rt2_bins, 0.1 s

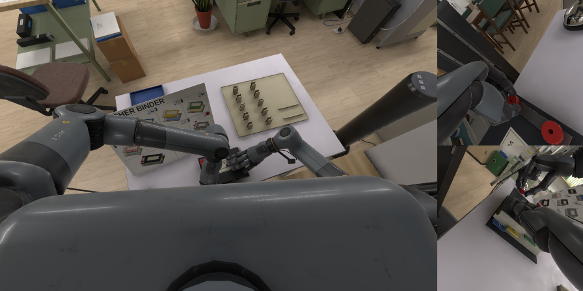R 323 -156 726, -2 24 -97, -25 94 24, 28, tips 58 103 74, 33 143 96, 6 153 101, -22 144 97. L 251 31 785, 0 0 -100, 96 -26 0, 14, tips 19 -34 123, 25 -66 124, 6 -63 124, -14 -43 56. Base. Head -4 68. Camera 105 -4 1500, 38 -2 -93, -7 -100 0

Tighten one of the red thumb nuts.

0 128 128 128 128 128 128 221 128 128 128 128 128 128 128 128 128 128 128 128 128 128 128 128 128 128 254 128 128 128 128 128 128 128 128 128 128 128 128 128 128 128 128 128
